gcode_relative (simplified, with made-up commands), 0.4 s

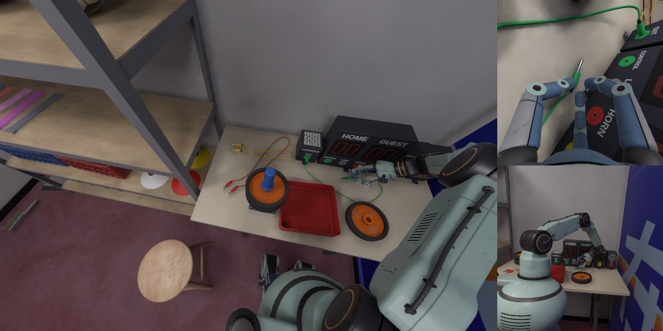R 500 -198 808, 8 66 -75, 91 25 32, 16, tips 0 -17 145, 14 8 144, -13 8 145. Base. Camera 40 223 1506, 51 10 -86, 20 -98 0

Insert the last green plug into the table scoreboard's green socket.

G91 G1 X1.7 Y10.2 Z-20.6 A0.0 B0.0 C0.0 S24.2
M100 (thumb) 0.0 -6.9 4.0
M100 (index) 8.1 5.4 4.9
M100 (middle) -10.4 5.8 5.1
